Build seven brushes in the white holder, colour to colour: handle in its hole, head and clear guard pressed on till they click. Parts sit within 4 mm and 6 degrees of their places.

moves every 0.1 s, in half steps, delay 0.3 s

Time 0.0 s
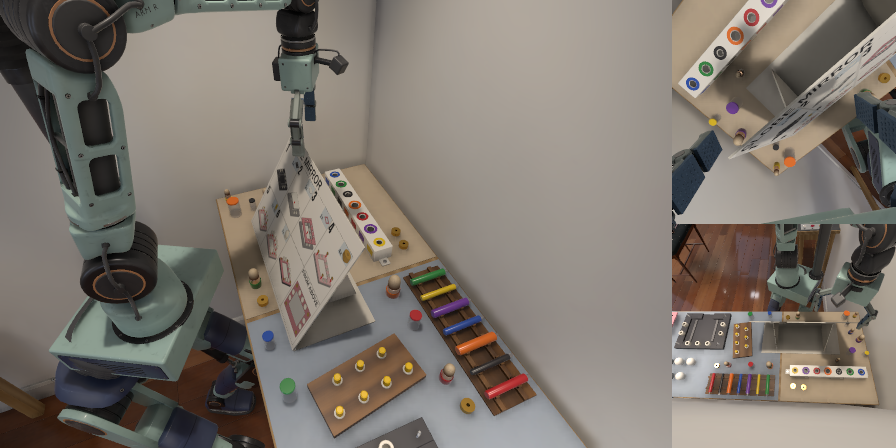C544 R485604422500600500488500401138e429528355

hold
R500496500
R500482500e500482500
R500466500e500464500
R500454500e500456500
R500448500e500458500
R500452500e500458500
R500458500e500458500
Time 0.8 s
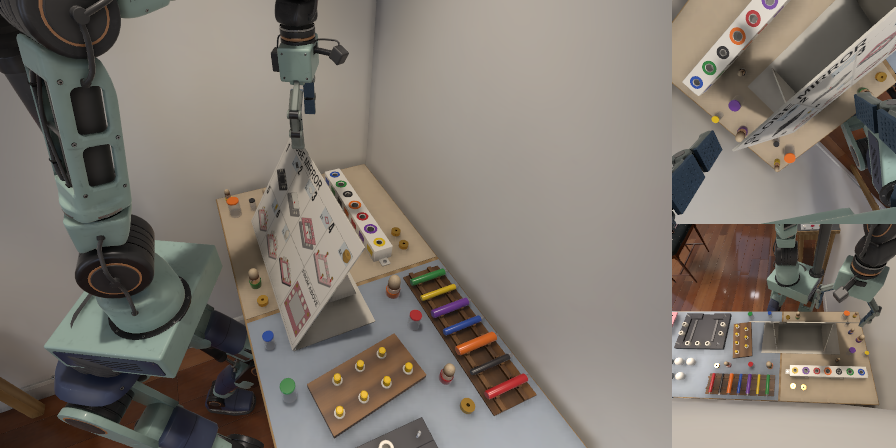C544 R485597422500600500488500401138e429521355

R500462500e500458500
R500466500e500460500
R500478500e502464500
R500492500
hold
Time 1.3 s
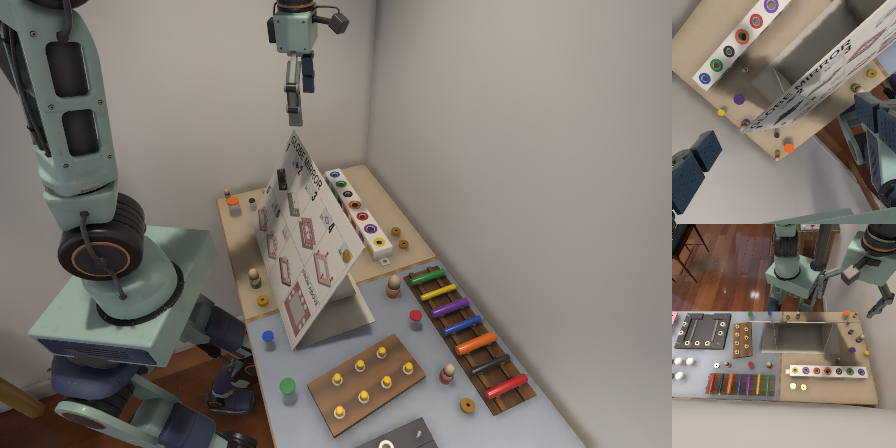C544 R485584423500600500488500401138e429510355

hold
hold
hold
B500499502
B501496511
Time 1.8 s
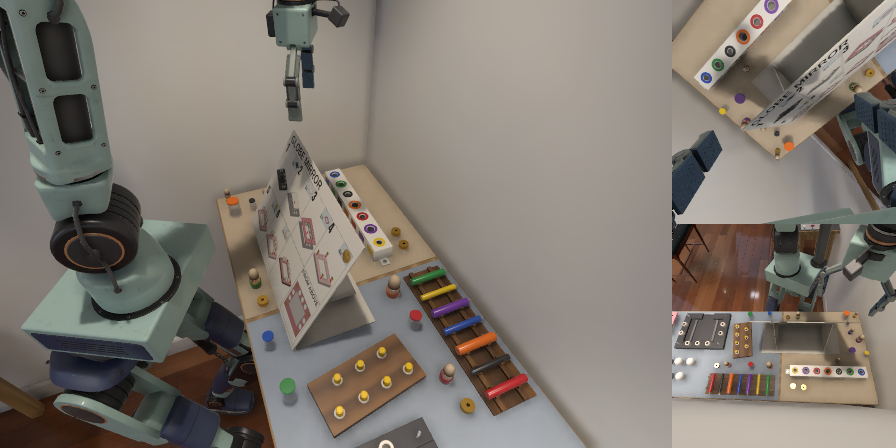C544 R485584422500600500488500401138e429508355

B502491526
B504485541
B505481553
B506478562
B506476567
B506474570
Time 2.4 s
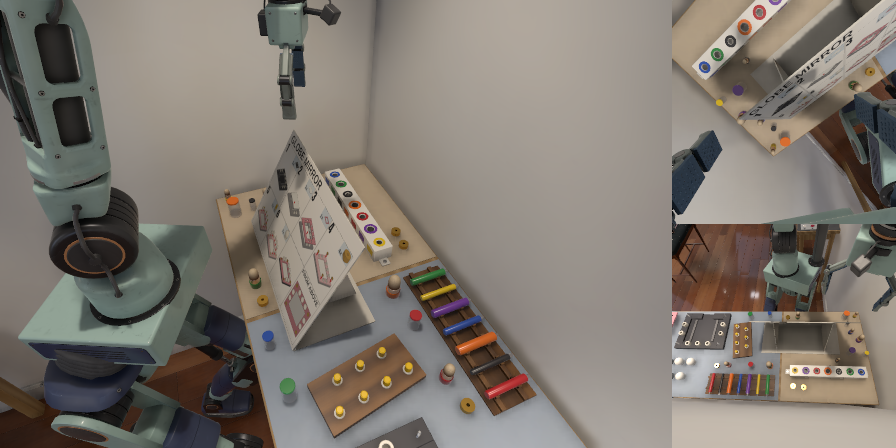C544 R478584425500600500498500400138e429508352

B506474570
B506476566
B506480557
B505484546
B503489533
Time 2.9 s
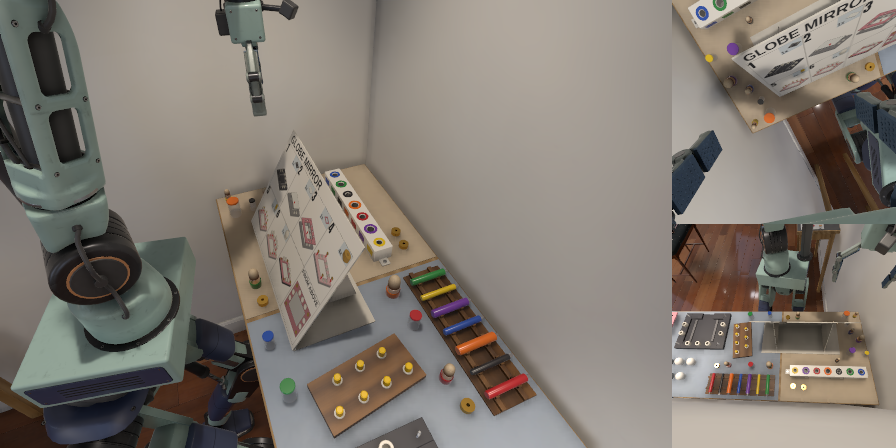C544 R458584427500600500524500403138e429508344

B501494518
hold
hold
hold
hold
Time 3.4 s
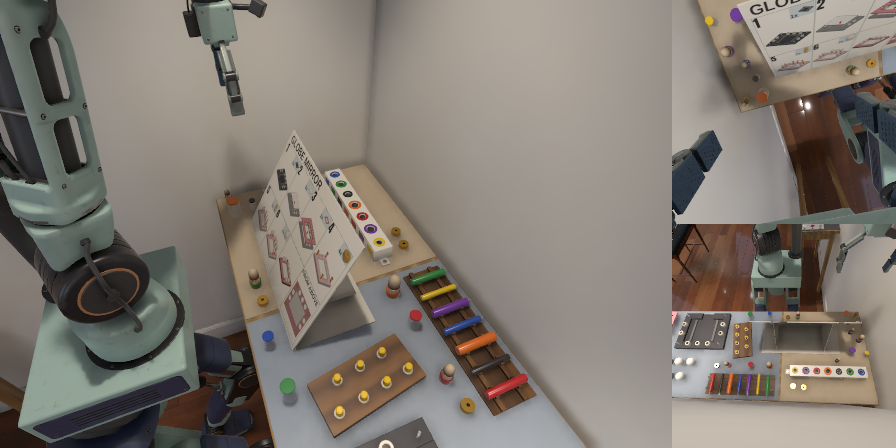C544 R448584427500600500537500407138e430508341

R510502491500500500460
R525506484500500500460
R546510468500500500460
R567516455500500500460
R581520443500500500460
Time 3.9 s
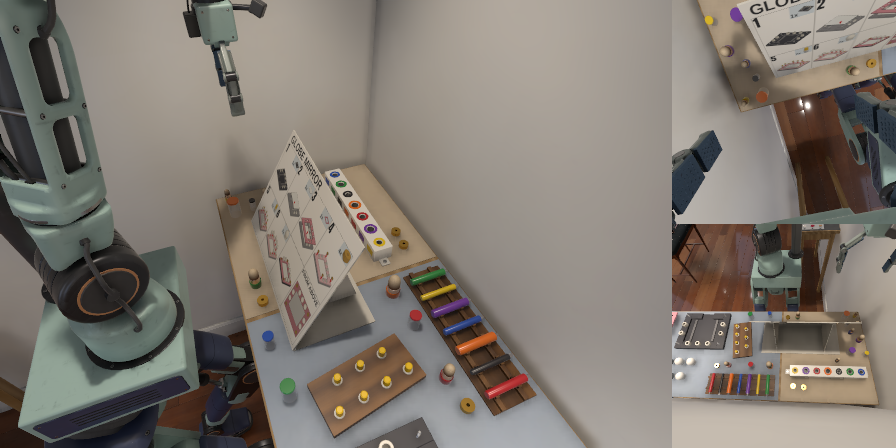C544 R449584426500600500536500407133e430507340

R590522437500500500460
R594524436500500500460
R594524436500500500460
R594524436500500498470
R591524435
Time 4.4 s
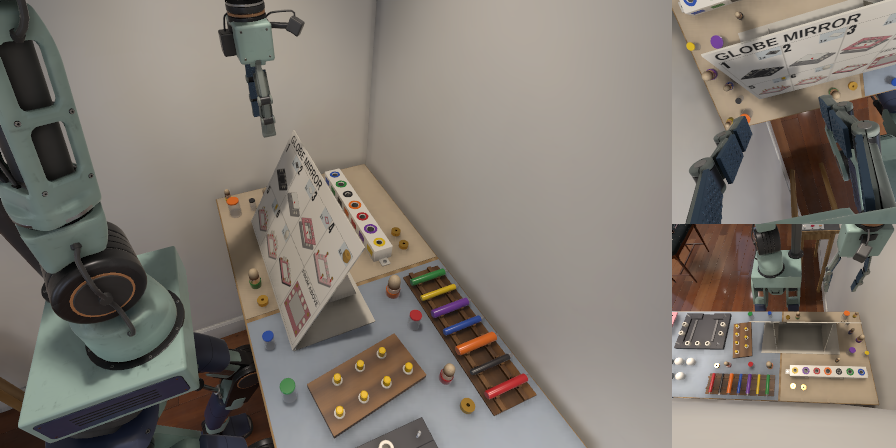C544 R470589412500600500536500407064e430506335

R591524435
R592524437
R590530439
R588538440
R585548443
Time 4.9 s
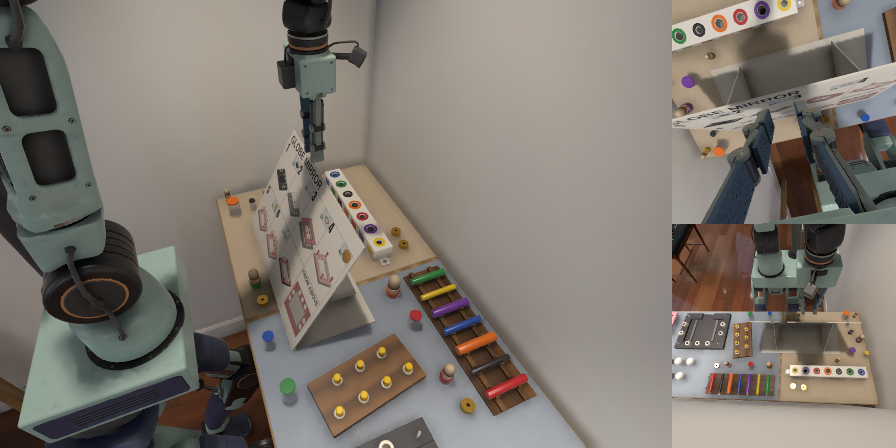C544 R499597393500600500537501407027e436507335

R581554445
R581562445
R580564446
R578564446
R578566446
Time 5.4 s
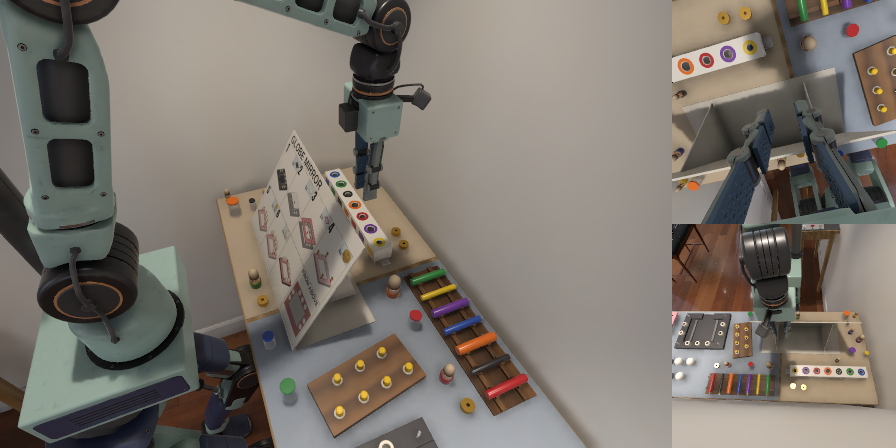C544 R523611377499600500537500407027e451512336

R578566448
R580566446
R578564446
R578564446
R578566446
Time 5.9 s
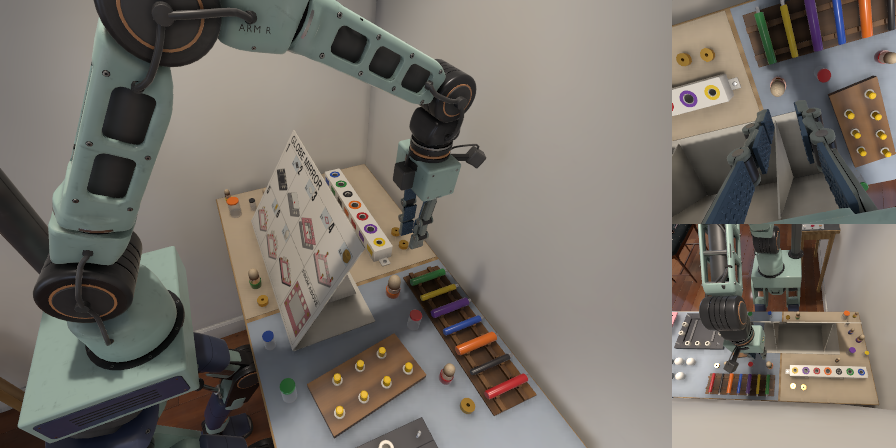C544 R545629363499600500537500407027e470522336

R574564449
R566564457
R552560467
R530546480
R514530490
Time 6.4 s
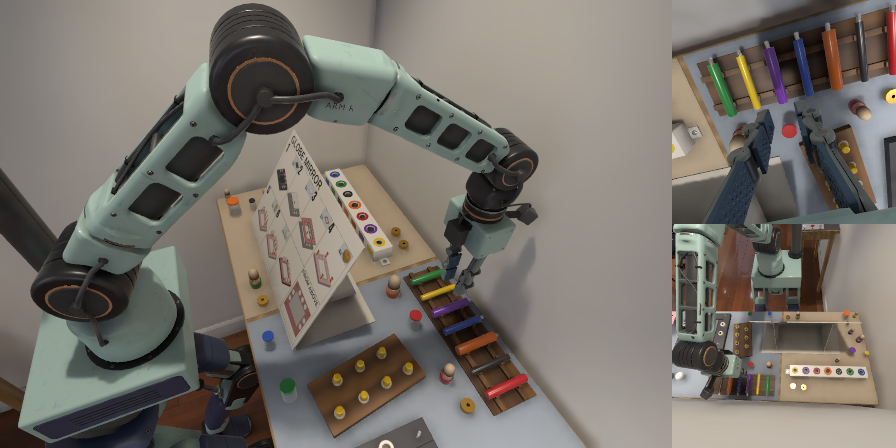C544 R564645350499600500537500407027e489538332

R506514499
hold
hold
hold
hold
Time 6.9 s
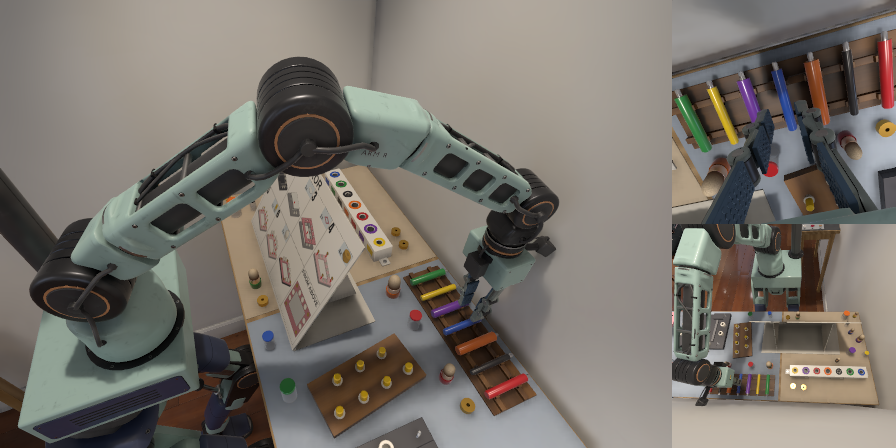C544 R570655346500600500537500407027e493544332

R496508499
R491520496
R490536494
R490548494
R495548497
